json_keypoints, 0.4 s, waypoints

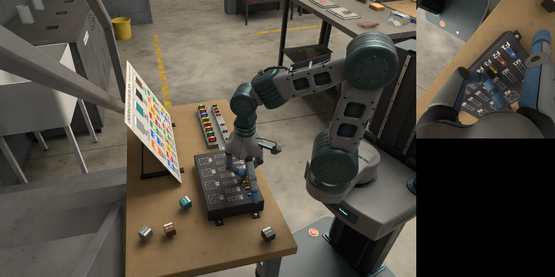R 382 -130 73, 0 0 -100, 96 -27 0, 0, tips 0 -7 153, 117 0 144, 0 6 152, -116 0 145. Base. Camera 760 437 745, -33 -71 -62, -89 46 -5
{"arm": {"points": [382.1, -129.9, 192.7, 372.8, -127.4, 72.6, 392.1, -132.9, 72.7], "thumb": [0.0, -7.4, 152.6], "index": [116.9, 0.0, 144.3], "middle": [0.0, 6.1, 152.2], "ring": [-115.5, 0.0, 145.2]}, "base": [0.0, 0.0, 0.000]}

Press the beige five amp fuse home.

{"arm": {"points": [373.1, -158.4, 209.9, 355.6, -152.7, 90.0, 390.0, -162.4, 89.8], "thumb": [0.0, -21.7, 157.4], "index": [120.4, 0.0, 141.6], "middle": [0.0, 21.0, 157.6], "ring": [-122.6, 0.0, 139.1]}}
